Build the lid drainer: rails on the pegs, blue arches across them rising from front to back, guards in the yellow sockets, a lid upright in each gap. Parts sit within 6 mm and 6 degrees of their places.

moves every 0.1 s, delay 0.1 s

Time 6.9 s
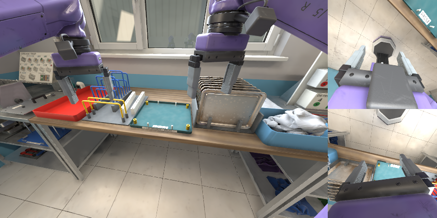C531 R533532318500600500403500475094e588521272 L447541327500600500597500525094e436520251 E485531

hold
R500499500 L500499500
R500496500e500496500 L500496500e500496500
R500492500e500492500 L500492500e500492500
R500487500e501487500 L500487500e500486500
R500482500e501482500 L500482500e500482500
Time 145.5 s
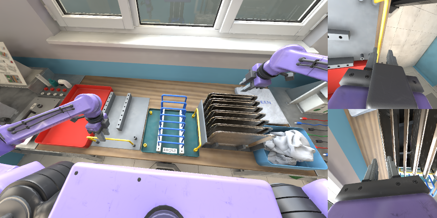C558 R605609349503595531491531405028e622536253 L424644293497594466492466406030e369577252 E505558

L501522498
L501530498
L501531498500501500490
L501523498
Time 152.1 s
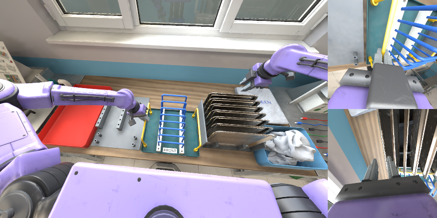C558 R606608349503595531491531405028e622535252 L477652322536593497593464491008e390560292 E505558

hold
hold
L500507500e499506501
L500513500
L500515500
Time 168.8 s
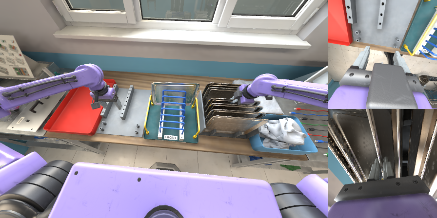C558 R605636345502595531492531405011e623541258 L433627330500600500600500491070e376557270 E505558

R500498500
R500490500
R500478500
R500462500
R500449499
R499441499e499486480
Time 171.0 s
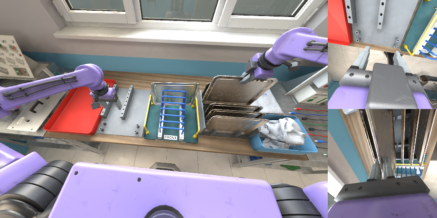C558 R592597349502595530492530405011e612525255 L433627330500600500600500491070e376557270 E505558

R423500508e461483528
R423500506e458484527
R423500506e456486527
R423500506500500500500e453488526
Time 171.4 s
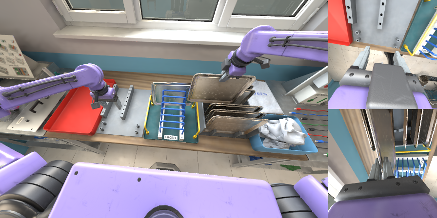C558 R568597353502595531492531405011e599519264 L433627330500600500600500491070e376557270 E505558

R422500506e451491526
R422500506e449494525
R423500506e448497523
R424500505e448501522
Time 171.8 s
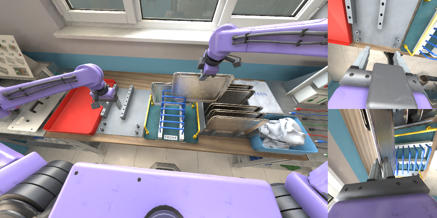C558 R544598355503595530492530405011e583517272 L433627330500600500600500491070e376557270 E505558

R431503505
R441508504
R459520503
R476533503500499500500
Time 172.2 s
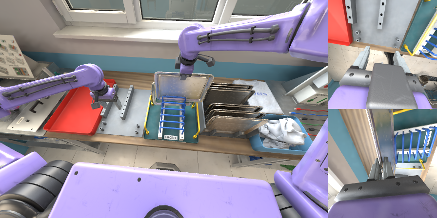C558 R522599357503595530492530405011e569519278 L433628330500600500600500491070e376557270 E505558

R490542502499498501500
R498546502
R501544502498497500500
R501539502498496500500
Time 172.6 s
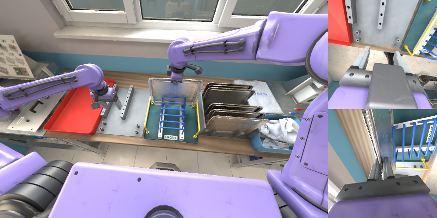C558 R518612357501596530493530405011e565523284 L433627330500600500600500491070e376557270 E505558

R500533502498495500500
R500527501499495500500
R500520500e501511509
R500513500
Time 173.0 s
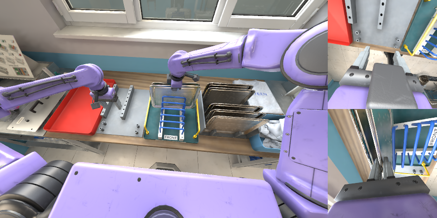C558 R518623358500596528498528404011e564528287 L433627330500600500600500491070e376557270 E505558

R500507499
R500503499499500500500
hold
hold
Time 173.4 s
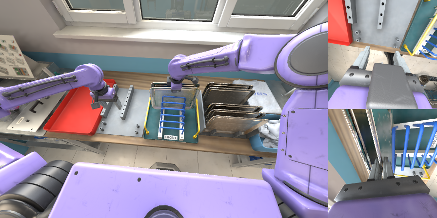C558 R518625358500596528498528404011e564529289 L433627330500600500600500491070e376557270 E505558

hold
R500502500499500500510
hold
hold
hold
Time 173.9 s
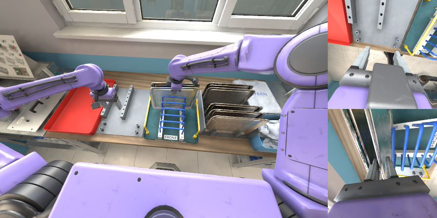C558 R518626358500596527498527404021e564529289 L433627330500600500600500491070e376557270 E505558

R500498499
R500488496
R501476493
R505464488
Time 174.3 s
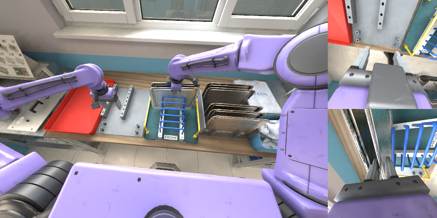C558 R518624358500596527498527404021e565528287 L433627330500600500600500491070e376557270 E505558

R512459485
R527466482
R543477481501501500500
R558489481e544485473
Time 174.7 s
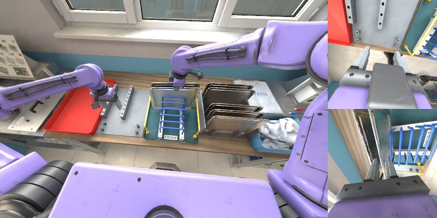C558 R523613353500596528498528404021e572521280 L433627330501600500600499491070e376557270 E505558

R567495480501502500500e549489471
R571499480e551494470
R572500479500502499500e551497467
R573500479500502499500
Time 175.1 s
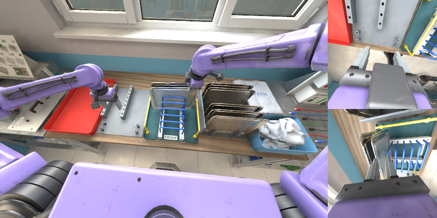C558 R543611347500596529497529404021e588517270 L433627330501600500600499491070e376557270 E505558

R573500479
R573500479500502499500
R573501479501502499500
R574501478e546515456
